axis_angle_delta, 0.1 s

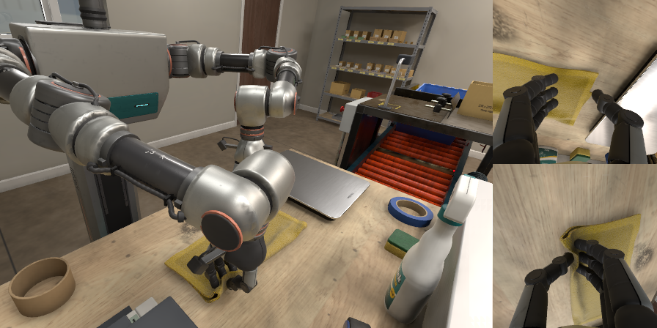R 700 -86 39, -20 0 -98, -98 0 20, 4, tips 0 -10 145, 23 8 147, 0 11 147, -23 7 147. L 559 141 66, 11 1 -99, -25 97 -2, 54, tips 0 37 145, 23 -34 147, 0 -35 146, -23 -35 147. Camera 912 -320 445, -56 68 -46, 74 67 8

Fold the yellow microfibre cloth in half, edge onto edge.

right position: 0.0 0.0 0.0; gripper: 0.0; thumb: 0.0 0.2 -0.1; index: 0.0 0.0 -0.1; middle: 0.0 -0.4 -0.1; ring: 0.0 -0.1 -0.1
left position: 0.0 0.0 -1.1; gripper: 5.4; thumb: 0.0 0.0 0.0; index: 0.0 0.0 0.0; middle: 0.0 0.0 0.0; ring: 0.0 0.0 0.0
